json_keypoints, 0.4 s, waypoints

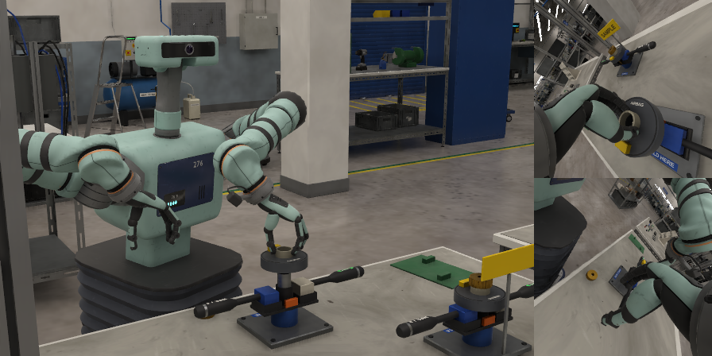R 319 -298 208, 0 1 -100, 31 95 1, 61, tips 12 2 105, 18 76 106, 3 76 105. L 487 -97 173, -3 2 -100, -78 -63 1, 28, tips 13 -17 105, 18 -56 105, 4 -58 105. Base. Camera 1330 -1124 638, -64 74 -23, 76 65 -1
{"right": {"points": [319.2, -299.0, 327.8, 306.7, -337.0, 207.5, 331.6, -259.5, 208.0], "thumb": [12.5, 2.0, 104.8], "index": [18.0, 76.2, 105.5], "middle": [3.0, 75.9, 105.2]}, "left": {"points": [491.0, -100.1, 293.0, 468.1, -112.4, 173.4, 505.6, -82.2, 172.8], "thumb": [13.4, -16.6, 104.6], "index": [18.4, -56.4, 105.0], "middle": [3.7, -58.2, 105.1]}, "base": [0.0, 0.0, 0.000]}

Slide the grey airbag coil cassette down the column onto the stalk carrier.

{"right": {"points": [319.3, -298.6, 327.8, 306.8, -336.8, 207.6, 331.7, -259.0, 208.0], "thumb": [12.5, 2.1, 104.8], "index": [18.0, 76.4, 105.5], "middle": [3.0, 76.1, 105.2]}, "left": {"points": [491.8, -99.2, 268.5, 474.1, -106.3, 148.9, 499.8, -85.5, 148.4], "thumb": [15.2, -35.9, 100.2], "index": [17.4, -44.8, 101.3], "middle": [3.5, -52.0, 102.9]}, "base": [-0.1, 0.0, 0.000]}
